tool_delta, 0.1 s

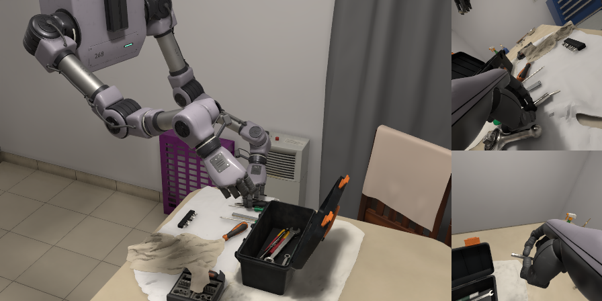R 53 779 1200, 39 90 21, 46 1 -89, 0, tips 15 38 108, 21 52 110, 5 44 65, -12 42 57, -27 39 53. L 82 1148 1709, -4 97 -23, 20 23 95, 16, tips 16 -33 124, 22 -63 125, 5 -65 126, -11 -40 59, -27 -38 54. Base. Camera 1168, 0 48 88, 100 0 0

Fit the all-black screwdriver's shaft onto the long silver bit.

R500500500500500500501t501505498i499495497m500500500r500500500l500500500 L501501501499500500485t503472488i499513496m500518492r500499498l500500499 B500500500
